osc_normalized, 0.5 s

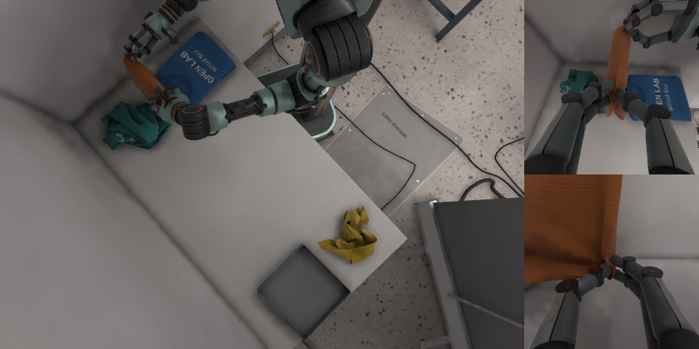R 522 -92 256, 88 46 -14, 13 7 99, 0, tips 0 -8 144, 12 6 147, -12 7 146. L 484 62 264, 38 -64 -66, -89 -46 -6, 0, tips 0 12 145, 12 -4 147, -12 -5 147. Base. Camera 314 480 1322, -4 -10 -99, -94 33 0

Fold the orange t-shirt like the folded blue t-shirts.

[-0.001, 0.003, -0.004, 0.000, 0.000, 0.000, 1.00, 0.000, 0.000, 0.000, 0.000, 0.000, 0.000, 0.000, 0.000, 0.000, 0.024, 0.013, -0.020, 0.020, -0.401, -0.024, 1.00, 0.000, 0.000, 0.000, 0.000, 0.000, 0.000, 0.000, 0.000, 0.000, 0.000, 0.000, 0.000]
